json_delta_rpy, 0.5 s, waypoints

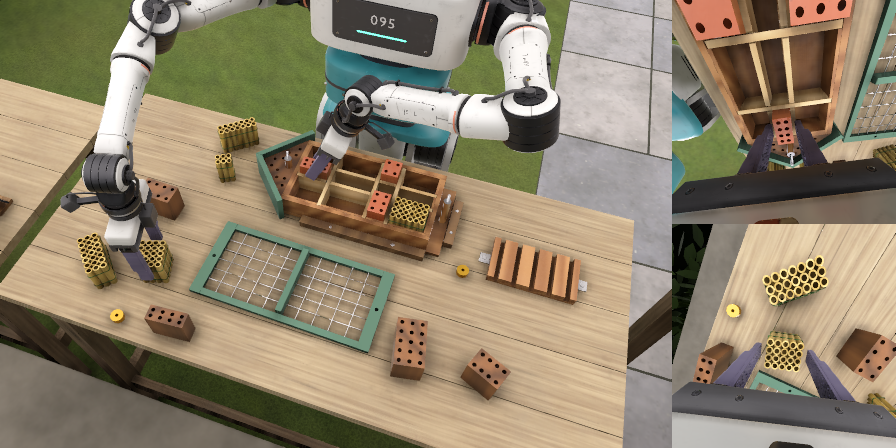R 610 -330 63, 0 0 -100, -95 -31 0, 82. L 293 -89 76, 0 -39 -92, 100 0 0, 40. Base. Camera 1034 201 1029, -53 -17 -83, -32 95 1

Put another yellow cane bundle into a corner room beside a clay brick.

{"right": {"position": {"x": 0.6, "y": 0.0, "z": -0.7}, "rotation": {"roll": -0.1, "pitch": -0.2, "yaw": 0.1}, "grip": 0.41}}
